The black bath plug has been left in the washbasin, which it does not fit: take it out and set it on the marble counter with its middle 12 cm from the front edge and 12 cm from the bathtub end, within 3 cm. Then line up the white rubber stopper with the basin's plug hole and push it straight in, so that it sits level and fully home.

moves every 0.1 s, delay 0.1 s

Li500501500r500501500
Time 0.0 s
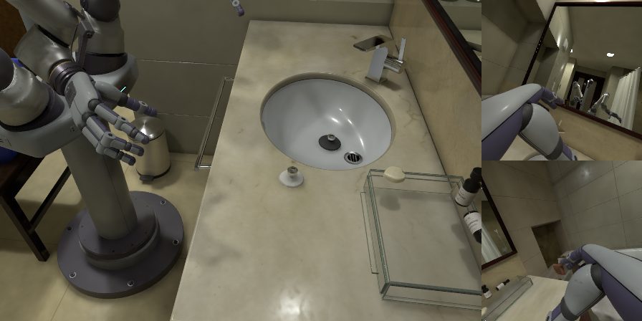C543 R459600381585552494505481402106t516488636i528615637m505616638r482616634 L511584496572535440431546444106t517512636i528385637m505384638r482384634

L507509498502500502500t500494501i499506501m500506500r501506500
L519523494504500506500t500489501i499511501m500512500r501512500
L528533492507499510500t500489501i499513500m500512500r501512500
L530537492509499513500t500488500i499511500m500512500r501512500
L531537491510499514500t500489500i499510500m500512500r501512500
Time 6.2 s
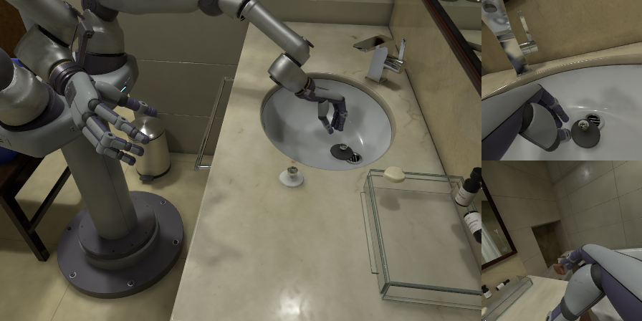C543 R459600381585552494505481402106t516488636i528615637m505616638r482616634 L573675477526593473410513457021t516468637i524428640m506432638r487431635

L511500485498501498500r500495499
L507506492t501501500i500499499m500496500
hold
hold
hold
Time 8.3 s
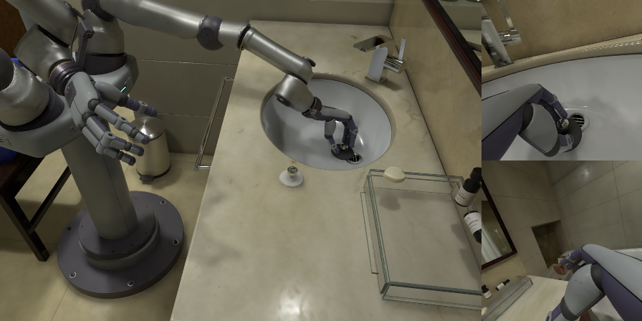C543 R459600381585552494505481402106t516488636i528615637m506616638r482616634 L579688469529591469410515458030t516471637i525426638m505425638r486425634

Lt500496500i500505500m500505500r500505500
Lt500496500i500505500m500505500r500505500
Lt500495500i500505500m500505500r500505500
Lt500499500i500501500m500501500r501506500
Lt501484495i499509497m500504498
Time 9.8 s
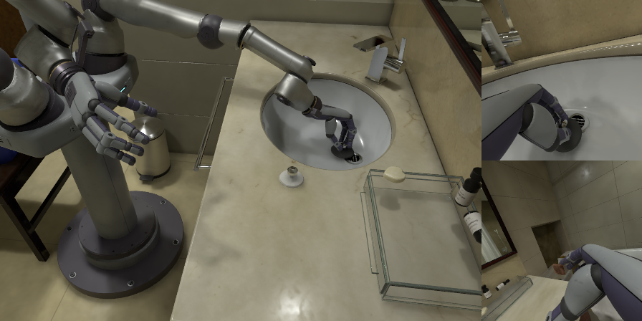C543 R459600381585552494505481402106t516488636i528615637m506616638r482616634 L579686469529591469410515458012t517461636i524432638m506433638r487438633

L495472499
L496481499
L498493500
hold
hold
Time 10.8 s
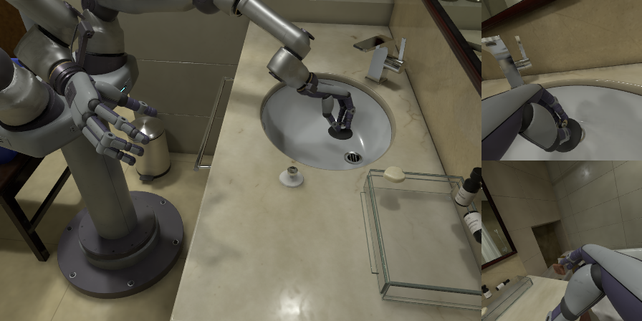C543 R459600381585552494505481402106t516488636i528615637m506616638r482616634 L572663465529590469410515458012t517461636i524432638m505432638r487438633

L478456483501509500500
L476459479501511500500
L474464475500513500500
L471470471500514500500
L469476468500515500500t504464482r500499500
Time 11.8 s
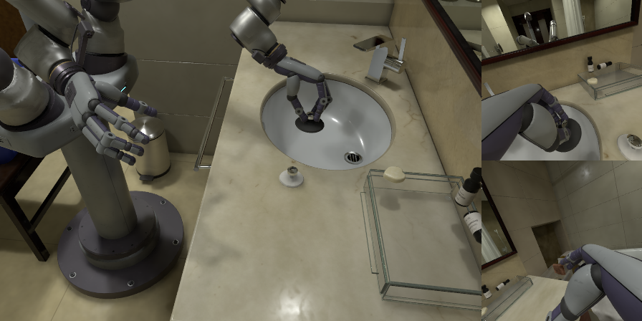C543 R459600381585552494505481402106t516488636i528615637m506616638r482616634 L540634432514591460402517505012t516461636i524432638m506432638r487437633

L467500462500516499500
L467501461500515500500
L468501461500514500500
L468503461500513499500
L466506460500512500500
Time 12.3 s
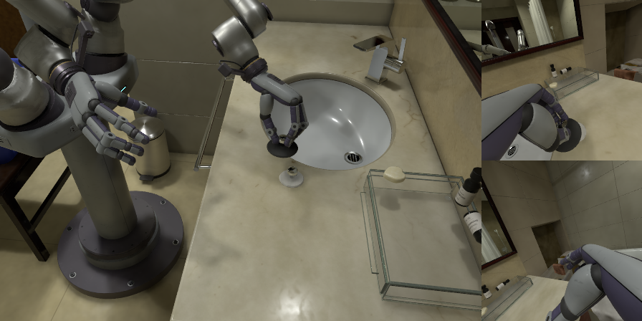C543 R459600381585552494505481402106t516488636i528615637m506616638r482616634 L521635411503591458408518533012t516461636i524432638m506432638r487437633

L468511463499509500500
L472516466499506500500
L478522474
L485526483t505465483m500515493r500501500
L491525490
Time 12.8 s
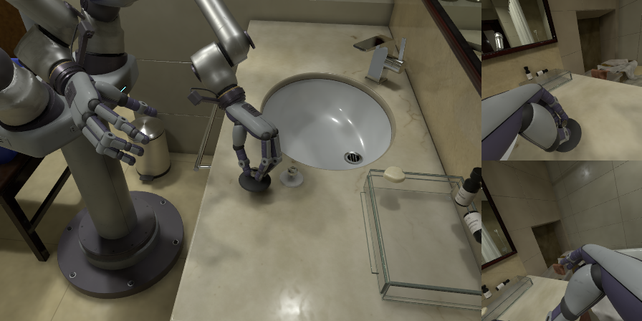C543 R459600381585552494505481402106t516488636i528615637m506616638r482616634 L506643393498591458412519544012t516461636i524432638m505432638r487437633

L496521495
L499512499
L499504500
hold
hold
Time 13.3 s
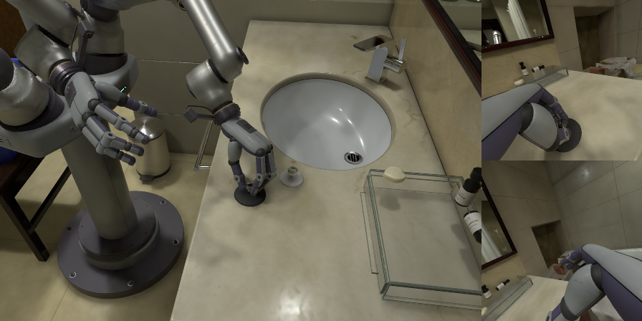C543 R459600381585552494505481402106t516488636i528615637m506616638r482616634 L504650391498591458412519544012t516461636i524432638m505432638r487438633

Lt502481493i499513495m500508496
Lt501500500i500501500m500501500
Lt500501500i500499500m500499500r500499500
Lt500501500i500498500m500498500r500498500
Lt500502500i500498500m500498500r500497500
Lt500503500i500498500m500498500r500496500
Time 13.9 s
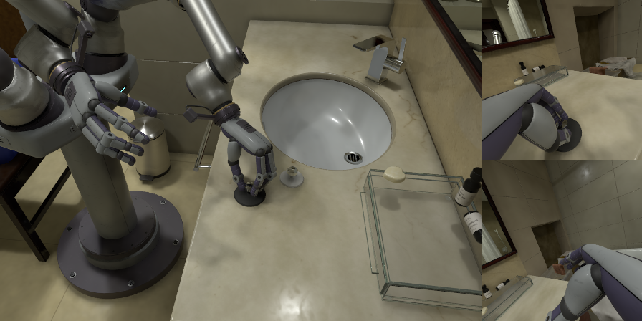C543 R459600381585552494505481402106t516488636i528615637m505616638r482616634 L504650391498591458412519544016t517463636i524430638m505430638r487437633

Lt500511500i501492499m500492499r499486500
Lt500520500i501485499m500486499r499487500
Lt499522501i501488500m500488500r499488500
Lt499519500i500495500m500495500r499491500
Lt499513500
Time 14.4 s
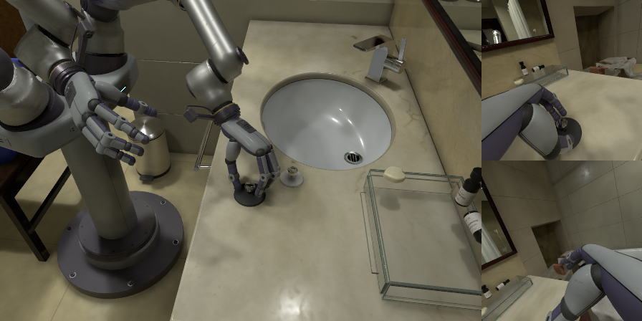C543 R459600381585552494505481402106t516488636i528615637m505616638r482616634 L504650391498591458412519544043t518477636i525417638m505417637r486423633

Lt499501500i500502500
Lt500494501
Lt500492501
hold
Lt500497500
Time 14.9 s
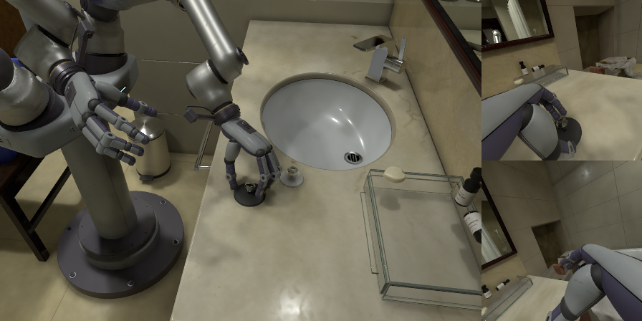C543 R459600381585552494505481402106t516488636i528615637m506616638r482616634 L504651391498591458412519544049t516483637i525418638m505417638r485417633

hold
Rt500505501i499495501m500494500r500495500 L500498500
Rt500511501i499489501m500489500r501489500 L500493500
Rt500511501i499487501m500488500r501488500 L500484501
Rt500512500i499489500m500488500r501489500 L501475502
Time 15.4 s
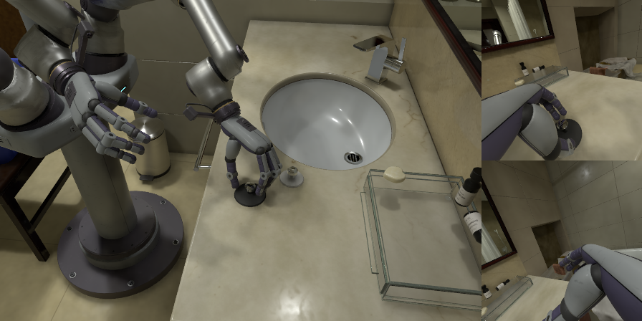C543 R459600381585552494505481402101t517493637i528610638m506611638r483611634 L504649391498591458412519544046t517480637i525418638m505417638r485417633

Rt500511500i499491500m500488500r501489500 L502468510
Rt500511500i499491500m500488500r501488500 L503464523499498500500
Rt500512500i499491500m500488500r501489500 L503468535499495500500
Rt500511500i499491500m500488500r501488500 L503475541499493500500
R508505502500500502500t500510500i499491500m500495500r501490500 L504482543499493500500
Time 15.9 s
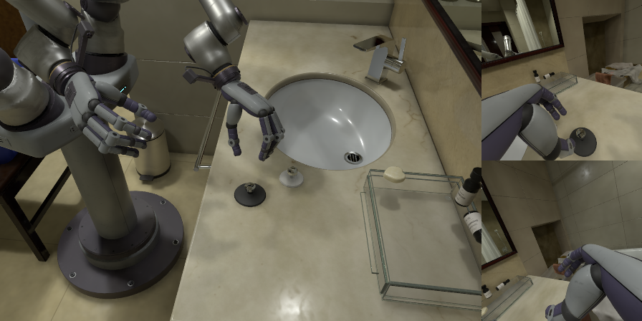C543 R459600381585552494505481402063t517512637i526592639m506590638r485591634 L506631403501590456410520539046t517480637i525418638m506417638r485417633

R522514506500501506500t500502500i499491500m500495500r500495500 L504487542499493500500
R534520509500502511500t500502500i499494500m500497500r500497500 L505490543499492500500
R539522510500503514500t500499500i500498500m500499500 L504491544499491500500
R539523511500503515500t500510498i500494498m500497499 L504491547499490500500
R539523511500502515500t500501500i500500499m500499500 L504491550499490500500
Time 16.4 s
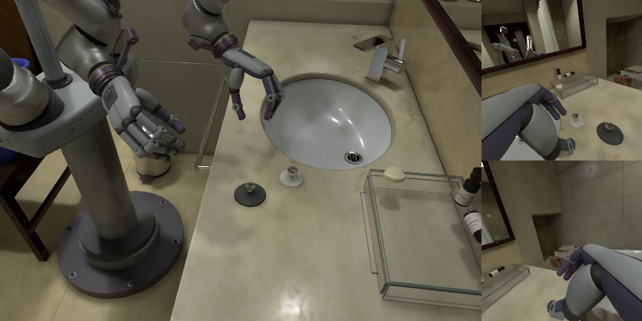C543 R473610385575566491505482402049t517518637i525583639m505584638r485583634 L509624427508588454405521524046t517480637i525418638m505417638r485417633

R537523509500502515500t500504499i500497499m500498499 L505491550499490499500
R538524509500502515500t500498501i500503501m500500501 L505491550499490499500
R537525510500502514500 L505491550499490500500
R536526510499502512500 L506491551500491500500
R531525508499501508500 L505491550500493500500
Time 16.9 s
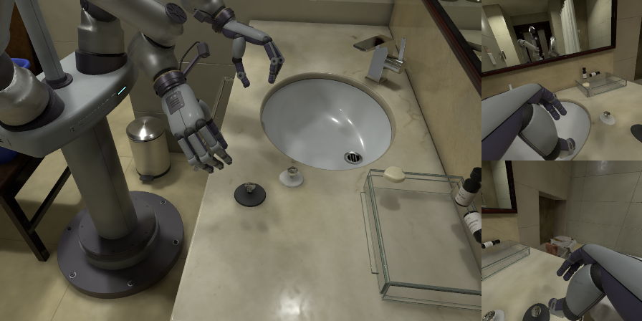C543 R493624390553584488505483402045t516521637i525582638m505583638r485583634 L512619454517587453403522506046t517480637i525418638m506417638r485417633

R525523506500500504500 L505491550500495500500
R516516503 L505491546500497500500
R507508501 L505492541500498500500
L503494531
L502498514
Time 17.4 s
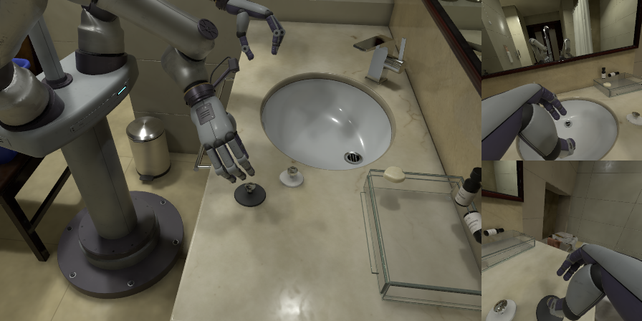C543 R502633392548587487505483402045t516521637i525582638m506583638r485583634 L515613479521586454403523499046t516480637i525418638m505417638r485417633

hold
hold
hold
R504518499t500502499i500498499m500498499r500495500
R508535498t501512498i499492499m500495499
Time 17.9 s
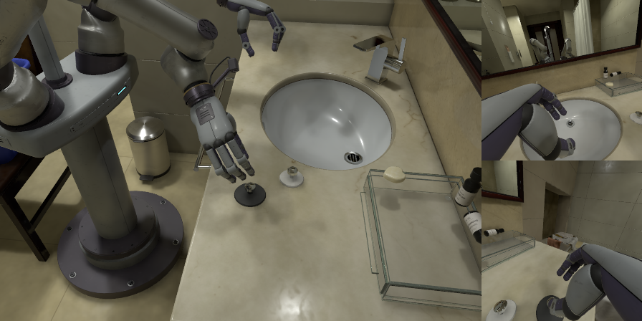C543 R502634392549586487505483402045t516521637i525582638m505583638r485583634 L515613481521587454403523499046t516480637i525418638m506417638r485417633

R507538499t500503500i500497500m500497500r500498500
R503529500t500508499i500496499m500497499r500498500
R501519500t501520495i499488497m500492498
R500510500t500504499i500497499m500498499
R500504500t501510497i499493499m500496499r500496500
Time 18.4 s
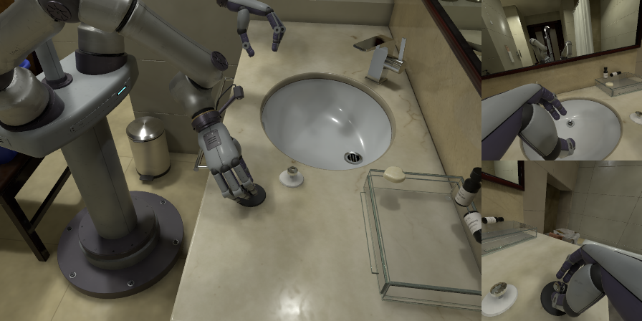C543 R505650392548587487505483402021t517537634i524572636m506575637r486578634 L515613481521587454403523499046t516480637i525418638m506417638r485417633

Rt499487503i501506502m500503502r500500499
Rt499487503i501506502r500501500
Rt499485503i501507502m500503501r500502500
Rt500500501i500499500m500497500r500497500
Rt500507500i499494500m500494500r500495500
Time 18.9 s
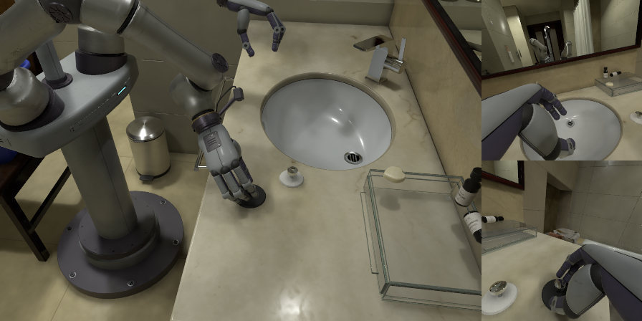C543 R505650392548587487505483402038t516523637i525579639m506577638r486578634 L515613481521587454403523499046t516480637i525418638m506417638r485417633

Ri499493500m500495500
Rt500507500i499494500m500495500r500495500
Rt500506500i499493500m500495500r500495500
Rt500505500i499493500m500495500r500495500
Ri500498500m500495500r500495500
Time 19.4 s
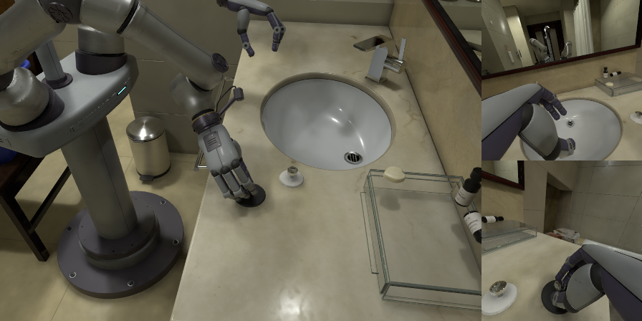C543 R505650392548587487505483402019t516533637i524569639m506569638r487570634 L515613481521587454403523499046t516480637i525418638m505417638r485417633

Rt501509497i500495498m500498499r501493500
Rt502525491i499486495m500494497
Rt504537483i498478491m500490494
Rm500489495
Rt504535484i498477491m500488495r500498500
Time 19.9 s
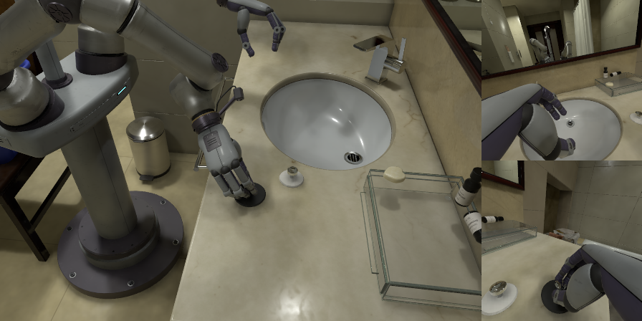C543 R505650392548587487505483402014t517537636i524568638m506567638r487564634 L515613481521587454403523499046t516480637i525418638m506417638r485417633

Rt504535484i498476490m500488495r500497499
Rt504536483
Rt504538482i498474489m500487494
R500499500t505539481
R500494500
R500488499
R498478498
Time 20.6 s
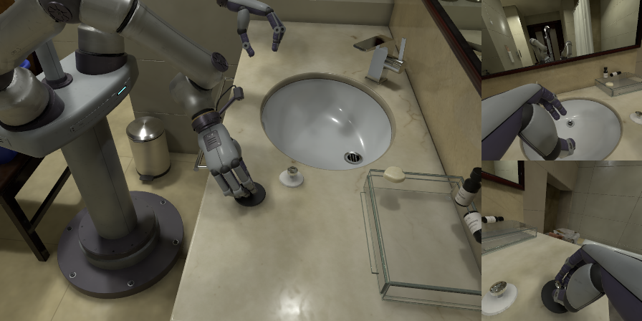C543 R505649392548587487505483402013t517538636i524568638m505567638r487563634 L515613481521587454403523499046t516480637i525418638m506417638r485417633

R497473498
R498481499
hold
hold
R500500500
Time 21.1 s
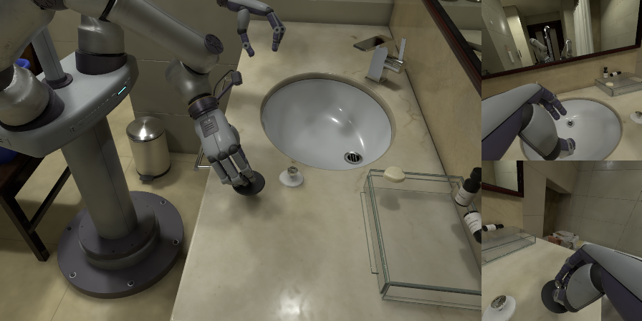C543 R504640391548587487505483402013t517538636i524568638m506567638r487562634 L515613481521587454403523499046t516480637i525418638m505417638r485417633

R500498498
R500489486
R500481472499500501500
R500483459
R501492452499499501500
R500500448498499502500
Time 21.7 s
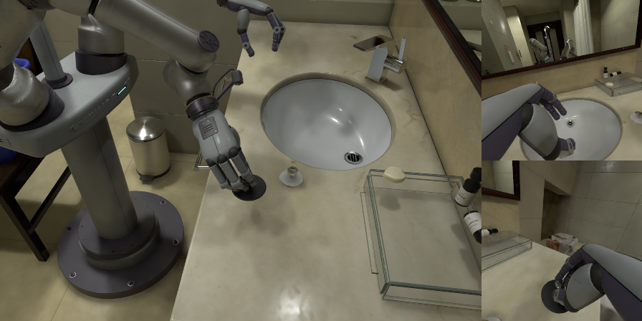C543 R504634380547587487506482402013t517538636i524568638m505567638r487562634 L515613481521587454403523499046t516480637i525418638m505417638r485417633

R500505448498499502500t504538481i498473488
R500513451498499501500
R500519457498499501500
R501526468
R501528479499500500500
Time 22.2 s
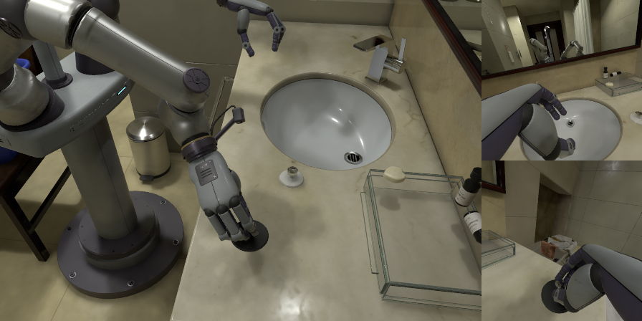C543 R504639353545588485508479402013t517538636i524568638m506567638r487562634 L515613481521587454403523499046t516480637i525418638m506417638r485417633

R500526489 L500500500
R500522495
R500512498
R500504499
hold
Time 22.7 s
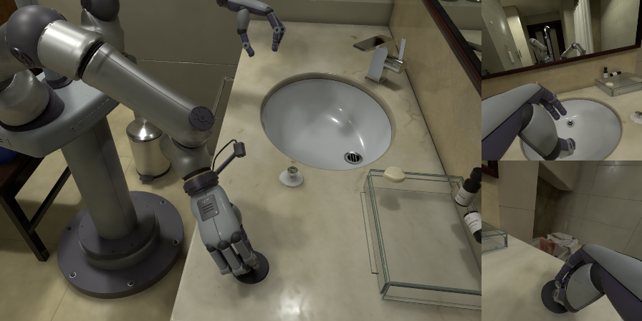C543 R504651347545588484508479403013t517538636i524568638m505567638r487562633 L515613481521587454403523499046t516480637i525418638m505417638r485417633

hold
Rt502529488i498480492m500490495r500499500
Rt501510497i499493498m500497499
Rt500499500i500501500m500501500r500501500
Rt500499500i500501500m500501500r500502500
Rt500498500i500502500m500502500r500503500
Rt500498500i500502500m500502500r500503500
